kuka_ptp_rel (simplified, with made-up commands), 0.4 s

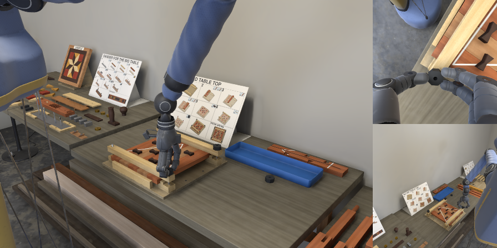R joints 35 95 -91 129 -38 -28 107, 258 -555 88, 0 1 -100, 100 6 0, 24, tips 0 -24 157, 15 22 160, -15 22 160. Torso joints 895. Base. Camera -776 -993 724, 88 31 -37, 32 -95 -2

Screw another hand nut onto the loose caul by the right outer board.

PTP_REL {A1 -0.74, A2 -0.08, A3 0.91, A4 0.09, A5 -0.22, A6 -0.02, A7 40.49}
GRIP(8.9)
SET_thumb({thumb_x 0.0, thumb_y -6.6, thumb_z 3.8})
SET_index({index_x 0.0, index_y 6.5, index_z 2.7})
SET_middle({middle_x 0.0, middle_y 6.6, middle_z 3.6})
